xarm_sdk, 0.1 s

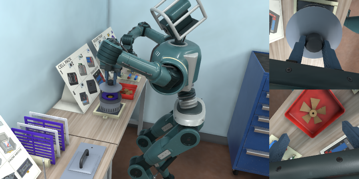R 322 -133 147, 0 1 -100, 51 86 0, 110. L 353 97 185, -1 1 -100, -99 11 1, 35. Base. Camera 13 1313 807, 15 -87 -47, -98 -20 7
right.set_servo_cartesian([321.7, -133.2, 147.4, 179.9, -0.4, 149.4])
right.set_gripper_position(850)
left.set_servo_cartesian([352.9, 97.4, 185.1, 179.4, 0.3, -96.1])
left.set_gripper_position(268)
base.move(0.0, 0.0, 0.0)

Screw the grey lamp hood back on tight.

left.set_servo_cartesian([352.9, 97.4, 179.1, 179.4, 0.3, -100.6])
left.set_gripper_position(4)
base.move(-0.1, 0.0, 0.0)
